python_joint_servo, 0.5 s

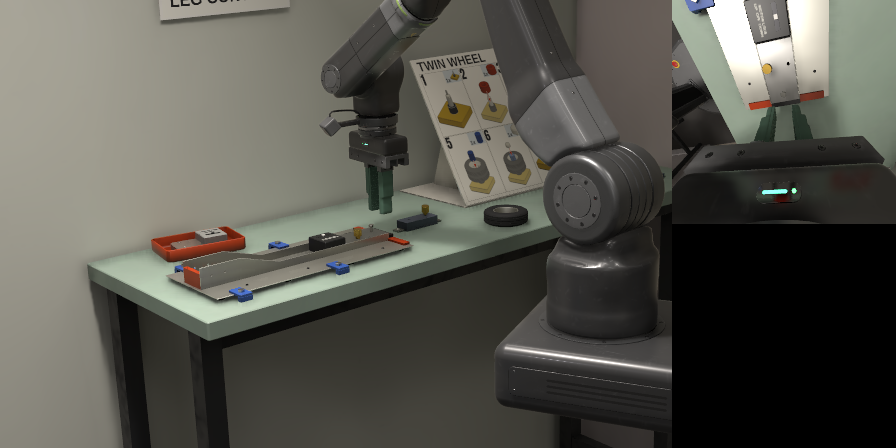R joints 20 38 89 0 54 101, 492 -225 65, 0 0 -100, 86 -52 0, 22. Torso joints 441. Camera -296 1410 535, 45 -85 -27, -89 -46 -5
arm.servo_j([0.345, 0.655, 1.552, 0.000, 0.937, 1.768])
arm.gripper.move(0.022)
torso.move(0.441)

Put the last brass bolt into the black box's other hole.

arm.servo_j([0.471, 0.688, 1.492, 0.000, 0.960, 0.733])
